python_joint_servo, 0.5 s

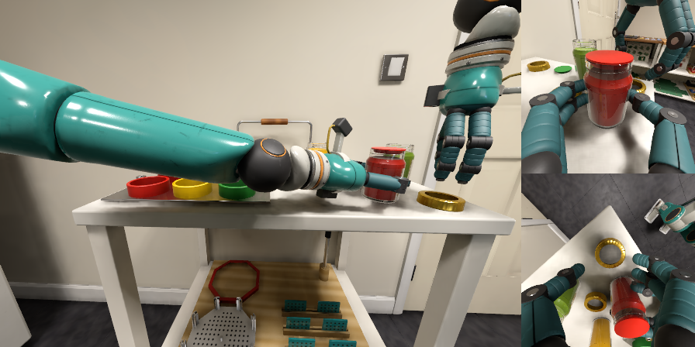R joints 109 122 -84 130 103 -78 -93, 351 -414 862, 0 1 -100, -57 82 0, 66, tips 0 -42 141, 12 41 143, -12 41 143. L joints 105 17 -89 87 130 9 35, 402 -338 841, 2 -99 -16, -100 -2 -1, 51, tips 0 33 144, 12 -35 147, -12 -35 147. Torso joints 356. Base. Camera 180 -30 927, 92 -31 -25, -32 -95 0
right.servo_j([1.903, 2.131, -1.464, 2.267, 1.802, -1.366, -1.623])
right.gripper.move(0.066)
right.move_thumb(0.000, -0.042, 0.141)
right.move_index(0.012, 0.041, 0.143)
right.move_middle(-0.012, 0.041, 0.143)
left.servo_j([1.824, 0.293, -1.550, 1.527, 2.278, 0.156, 0.617])
left.gripper.move(0.051)
left.move_thumb(0.000, 0.033, 0.144)
left.move_index(0.012, -0.035, 0.147)
left.move_middle(-0.012, -0.035, 0.147)
torso.move(0.356)
base.move(0.000, 0.000, 0.000)

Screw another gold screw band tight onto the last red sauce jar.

right.servo_j([1.829, 2.105, -1.524, 2.296, 1.719, -1.246, -1.587])
right.move_thumb(0.000, -0.042, 0.142)
left.servo_j([1.823, 0.294, -1.549, 1.528, 2.277, 0.155, 0.617])
left.gripper.move(0.036)
left.move_thumb(0.000, -0.008, 0.126)
left.move_index(0.012, 0.001, 0.135)
left.move_middle(-0.012, 0.001, 0.135)
